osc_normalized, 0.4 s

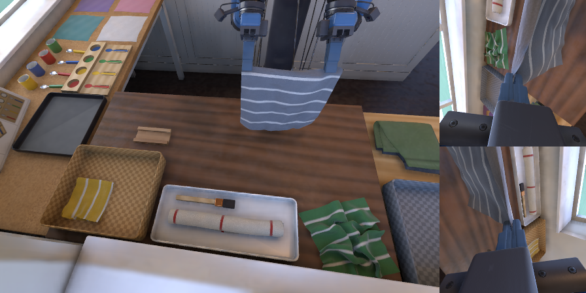R 485 -169 1112, 68 0 -73, 73 2 68, 3. L 480 56 1112, 68 2 -74, -74 -2 -68, 3. Base. Camera 985 -154 1540, -47 -12 -87, -13 99 -6

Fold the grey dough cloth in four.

[-0.002, 0.000, 0.001, 0.000, 0.000, 0.000, 0.95, -0.002, -0.004, 0.000, 0.000, 0.000, 0.000, 0.95, -0.017, 0.000, 0.000]
